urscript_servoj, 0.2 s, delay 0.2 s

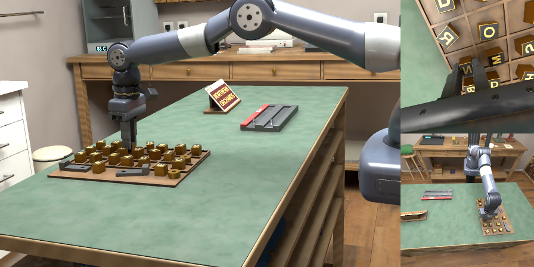R joints -6 79 19 0 78 0, 748 80 890, 5 1 -100, -11 99 1, 20. Torso joints 541. Base. Camera 13 1096 1243, 45 -86 -26, -89 -45 -6
servoj([-0.1130, 1.3815, 0.3401, 0.0072, 1.3679, 0.0060])
rq_move(210)
set_torso([0.541])
set_base([0.000, 0.000, 0.0000])

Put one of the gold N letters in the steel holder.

servoj([-0.1150, 1.3709, 0.3375, 0.0028, 1.3810, 0.0083])
rq_move(254)
set_base([0.000, 0.000, 0.0003])
